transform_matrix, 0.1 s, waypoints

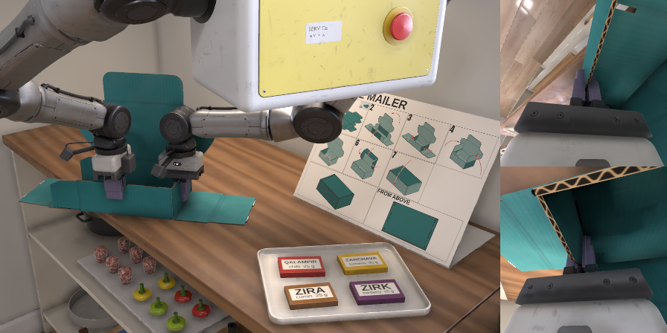R 486 40 826, -4 2 -100, 61 79 0, 3. L 500 193 857, 0 0 -100, 80 -60 0, 2. Base. Camera -639 409 1402, 83 -40 -39, -44 -90 0
right matrix: -0.793 0.609 -0.037 0.486 0.608 0.793 0.025 0.040 0.044 -0.003 -0.999 0.826; gripper: 0.003
left matrix: 0.602 0.799 -0.001 0.500 0.799 -0.602 0.001 0.193 0.000 -0.001 -1.000 0.857; gripper: 0.002
base: 0.000 0.000 0.000

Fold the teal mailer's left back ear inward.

right matrix: -0.798 0.600 -0.058 0.485 0.598 0.800 0.047 0.040 0.074 0.003 -0.997 0.821; gripper: 0.000
left matrix: 0.609 0.794 -0.002 0.499 0.794 -0.609 0.004 0.192 0.002 -0.004 -1.000 0.854; gripper: 0.000
